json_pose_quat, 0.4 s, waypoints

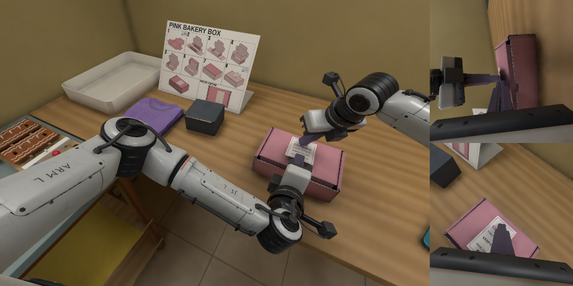R 623 -146 939, 40 14 -91, 33 -94 0, 0. L 539 -125 945, 92 -26 -28, -27 7 -96, 0. Base. Head 13 46. Camera 148 19 1375, 67 16 -72, 23 -97 0
{"right": {"position": [0.623, -0.146, 0.939], "rotation": [0.038, -0.962, -0.165, -0.213], "gripper": 0.000}, "left": {"position": [0.539, -0.125, 0.945], "rotation": [0.361, -0.486, 0.636, -0.479], "gripper": 0.000}, "base": [0.000, 0.000, 0.000], "head": [0.236, 0.808]}

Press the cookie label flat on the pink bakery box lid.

{"right": {"position": [0.623, -0.147, 0.931], "rotation": [0.038, -0.962, -0.166, -0.212]}, "left": {"gripper": 0.014}, "head": [0.237, 0.808]}
